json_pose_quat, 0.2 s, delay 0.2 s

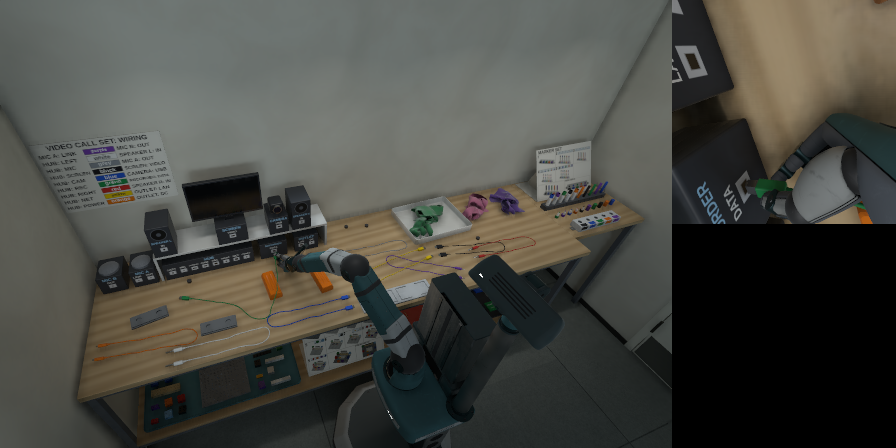R 359 -694 41, 49 -87 -6, -13 0 -99, 1, tips 16 35 124, 17 57 126, 7 45 62. Base. Camera 534 499 1282, -28 -70 -66, -94 34 3
{"arm": {"position": [0.359, -0.694, 0.041], "rotation": [0.135, -0.224, 0.693, -0.672], "gripper": 0.001, "thumb": [0.016, 0.035, 0.124], "index": [0.017, 0.057, 0.126], "middle": [0.007, 0.045, 0.062]}, "base": [0.000, 0.000, 0.000]}

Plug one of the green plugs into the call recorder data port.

{"arm": {"position": [0.359, -0.700, 0.041], "gripper": 0.000, "thumb": [0.017, 0.052, 0.118], "index": [0.019, 0.041, 0.119]}}
